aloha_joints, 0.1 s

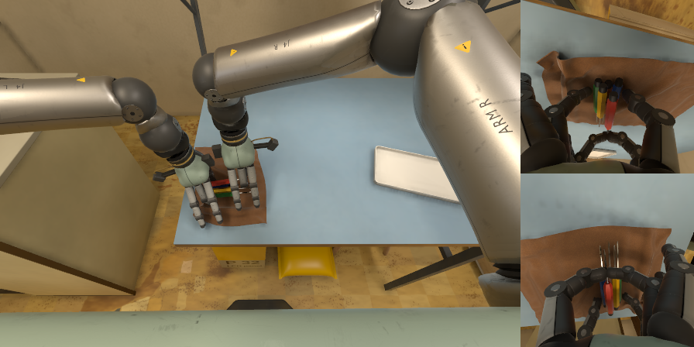R joints 105 -5 -116 84 -70 24 -10, 480 39 39, -12 -10 -99, -99 -11 13, 0, tips 0 -9 128, 23 83 143, 0 5 130, -23 82 143. L joints 96 45 -107 118 -61 0 -11, 463 129 21, 3 -26 -96, 99 12 0, 45, tips 0 32 145, 23 -102 129, 0 -30 147, -23 -103 129. Torso joints 679. Base. Camera 127 1 575, 57 -1 -82, -1 -100 0
[1.668, 0.782, -1.875, 2.054, -1.068, 0.000, -0.198, 0.35, 0.000, 0.032, 0.145, 0.023, -0.102, 0.129, 0.000, -0.030, 0.147, -0.023, -0.103, 0.129, 1.839, -0.080, -2.033, 1.459, -1.230, 0.426, -0.183, 0.00, 0.000, -0.009, 0.128, 0.023, 0.083, 0.143, 0.000, 0.005, 0.130, -0.023, 0.082, 0.143, 0.679, 0.000, 0.000, 0.000]

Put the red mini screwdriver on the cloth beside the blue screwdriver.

[1.668, 0.783, -1.875, 2.054, -1.068, 0.000, -0.198, 0.36, 0.000, 0.032, 0.145, 0.023, -0.102, 0.129, 0.000, -0.030, 0.147, -0.023, -0.103, 0.129, 1.838, -0.080, -2.034, 1.459, -1.229, 0.425, -0.183, 0.00, 0.000, -0.007, 0.127, 0.023, 0.084, 0.143, 0.000, 0.002, 0.128, -0.023, 0.082, 0.143, 0.679, 0.000, 0.000, 0.000]
